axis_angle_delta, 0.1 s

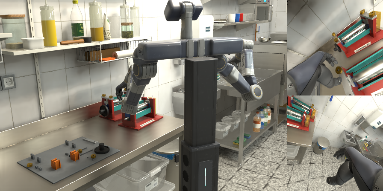R 282 -463 361, 0 0 -100, 100 1 0, 70, tips 15 4 124, 24 89 126, 6 89 125, -10 41 65, -22 39 59. L 584 184 208, -1 0 -100, -84 -55 1, 45, tips 15 -17 124, 24 -77 126, 6 -77 125, -10 -40 66, -21 -39 60. Base. Camera -1357 740 768, 91 -33 -26, -35 -94 -3

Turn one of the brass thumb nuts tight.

right position: 0.0 0.0 0.0; rotation: -0.93 0.37 -0.02 0.1; gripper: 7.0; thumb: 0.0 0.0 0.0; ring: 0.0 0.0 -0.1; little: 0.0 0.0 0.0
left position: 0.4 0.0 -0.9; rotation: -0.12 -0.99 0.01 0.5; gripper: 3.7; thumb: 0.0 -0.4 -0.1; index: 0.0 0.2 0.0; middle: 0.0 0.3 0.0; little: 0.0 0.0 0.0
base: 0.0 0.0 0.0
